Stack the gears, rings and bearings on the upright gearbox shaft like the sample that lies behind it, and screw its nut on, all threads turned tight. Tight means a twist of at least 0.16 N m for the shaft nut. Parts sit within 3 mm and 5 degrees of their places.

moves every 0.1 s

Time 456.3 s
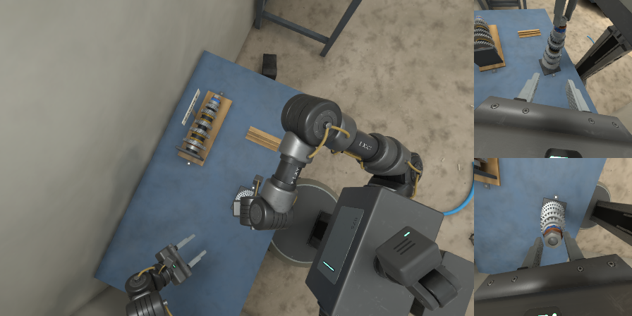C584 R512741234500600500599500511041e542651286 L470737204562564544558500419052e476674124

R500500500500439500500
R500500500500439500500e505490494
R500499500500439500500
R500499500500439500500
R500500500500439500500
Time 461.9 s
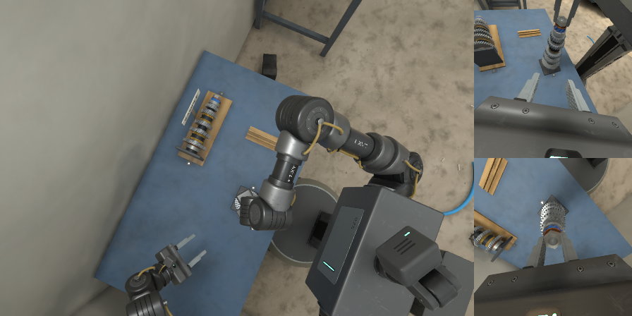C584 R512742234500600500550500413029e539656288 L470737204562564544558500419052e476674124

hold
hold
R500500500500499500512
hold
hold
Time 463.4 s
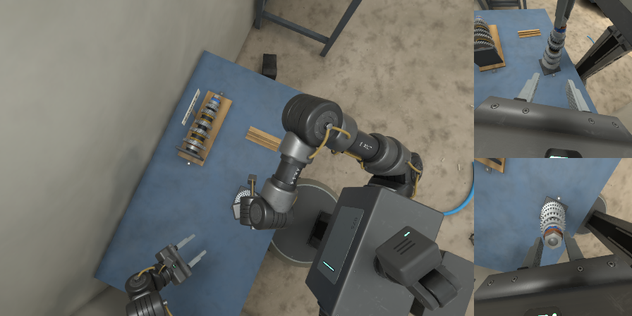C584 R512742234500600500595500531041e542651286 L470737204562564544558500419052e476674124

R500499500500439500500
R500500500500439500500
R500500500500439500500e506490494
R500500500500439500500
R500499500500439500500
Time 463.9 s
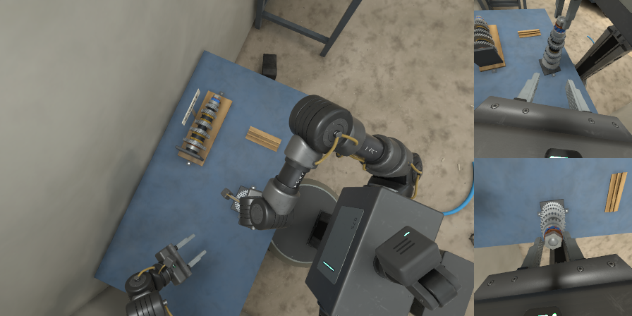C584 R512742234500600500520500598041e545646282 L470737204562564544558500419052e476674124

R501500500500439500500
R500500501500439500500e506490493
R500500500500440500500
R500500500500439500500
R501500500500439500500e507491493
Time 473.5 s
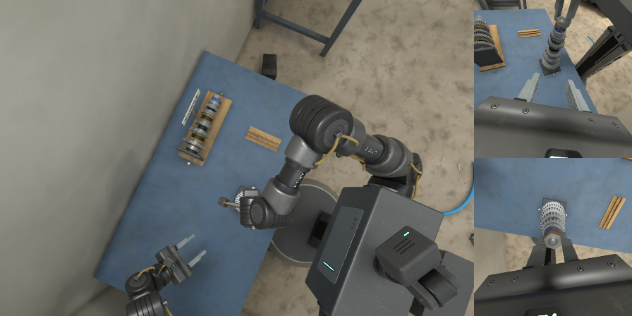C584 R512742234500600500509500600029e545646282 L470737204562564544558500419052e476674124

R500499500500555500500
R500499500500555500500
R500499500500554500500e497506503
R500499500500555500500
R500499500501555500500
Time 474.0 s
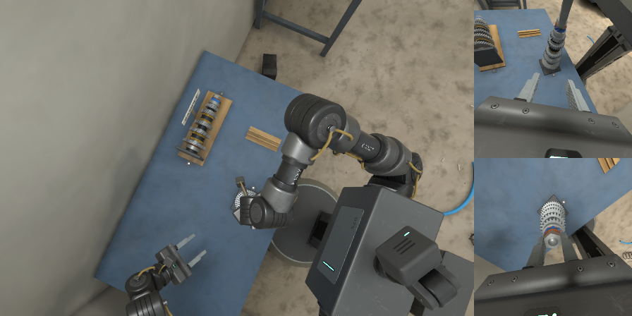C584 R512742234500600500580500559029e543649285 L470737204562564544558500419052e476674124

R500499500500555500500
R500499500500555500500
R500499500500555500500e496507502
R500499500500555500500
R500499500500554500500
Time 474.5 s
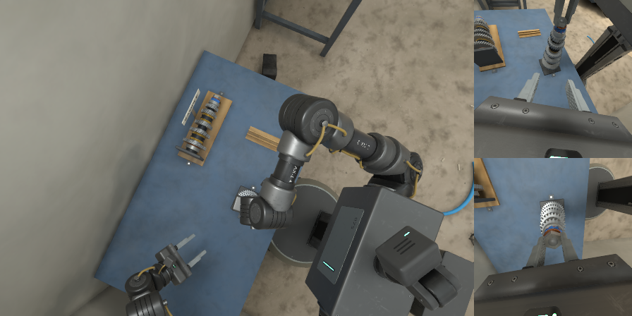C584 R512742234500600500592500461029e540654287 L470737204562564544558500419052e476674124

R500499500500548500500
R500499500500539500500e498503501
R500499500500530500500
R500499500500522500500
R500499500500516500500
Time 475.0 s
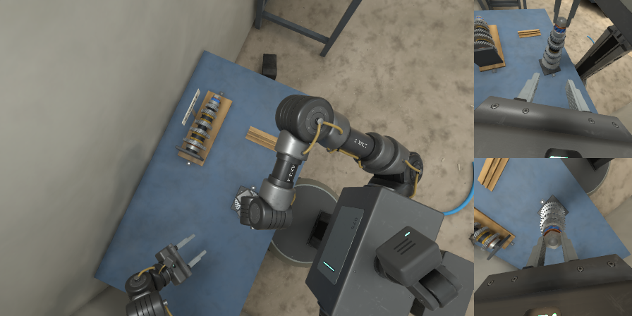C584 R512742234500600500554500416029e539656288 L470737204562564544558500419052e476674124

R500499500500510500500
R500499500500506500500
hold
hold
R500499500500503500500
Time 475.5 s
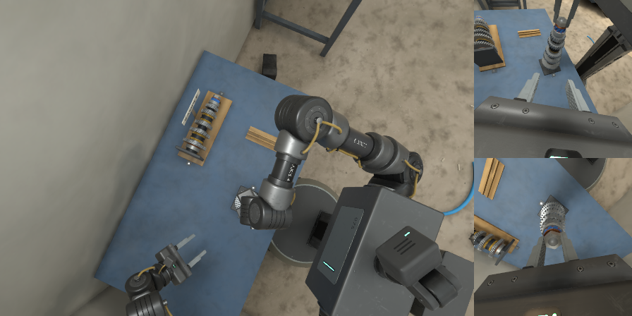C584 R512742234500600500543500410029e539657288 L470737204562564544558500419052e476674124

R500499500500504500500
R500499500500504500500
hold
hold
R500499500500503500531
hold
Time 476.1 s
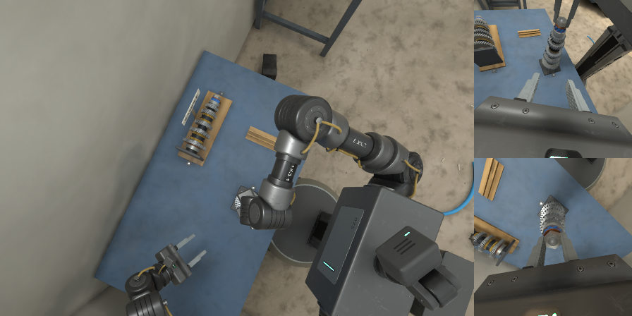C584 R512742234500600500542500409030e538657288 L470737204562564544558500419052e476674124

hold
R500500500
hold
hold
R500498500
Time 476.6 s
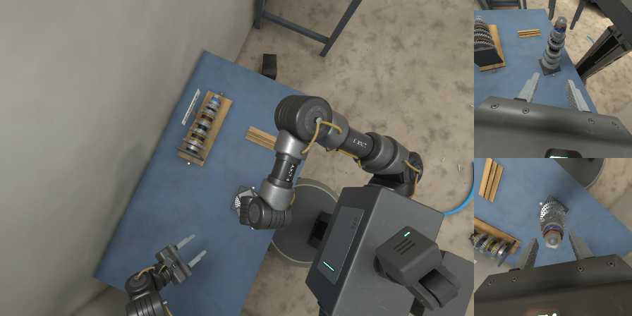C584 R512742234500600500540500408060e538657288 L470737204562564544558500419052e476674124

R501485500e511481495
R502469502e520469495
R505459510e525467504
R510459520500500500530e526474515
R515471533e526482527
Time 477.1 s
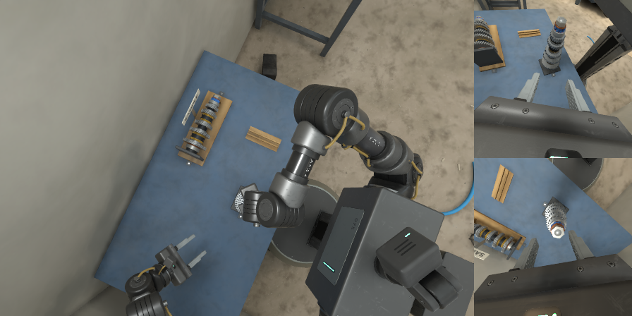C584 R514727239500600500540500408065e547645290 L471737204562564545558500419052e476674124

R519484543e526491537
R521495548e526498543
R521500547e530496539
R519502540e530493529
R515501531e524494522
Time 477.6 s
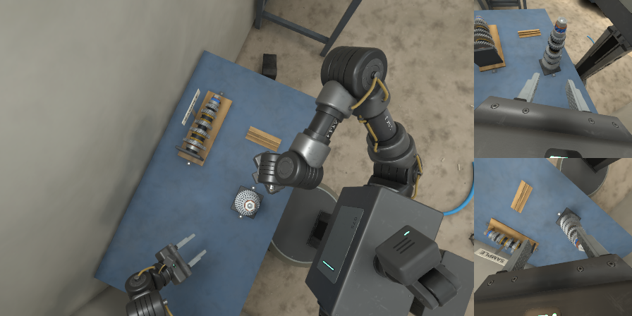C584 R524725261499600500540500408090e562642308 L470737204562564544558500419052e476674124

R508500517
R502500507
R500500501
hold
hold
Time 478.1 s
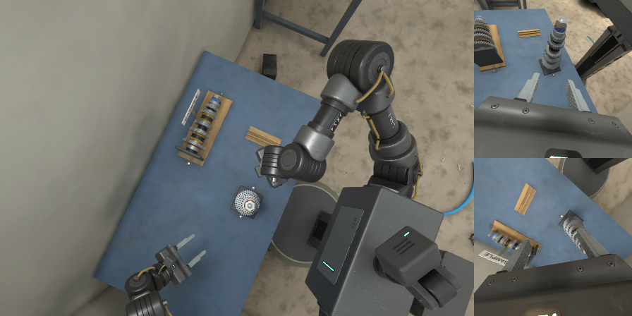C584 R525725264500600500540500408090e565641312 L470737204562564545558500419052e476674124

hold
hold
hold
hold
hold
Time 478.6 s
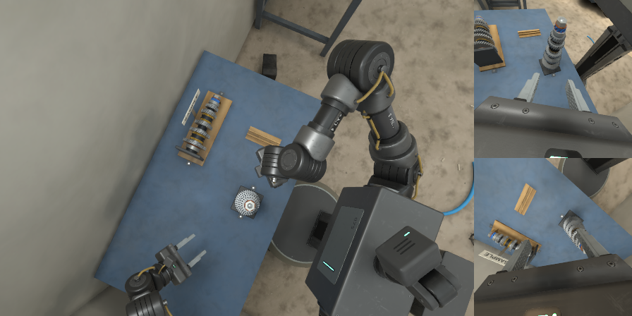C584 R525725264500600500540500408090e565641311 L470737204562564544558500419052e476674124

hold
hold
R500500500
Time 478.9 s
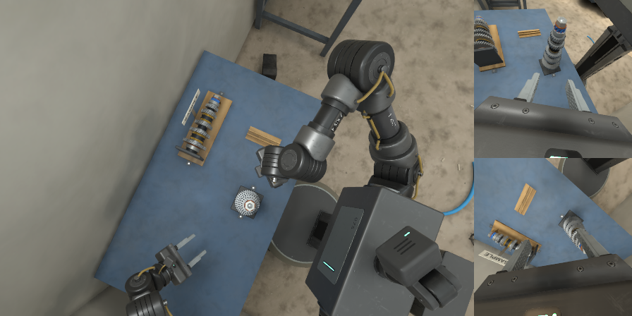C584 R525725264500600500540500408090e565641311 L470737204562564544558500419052e476674124

done
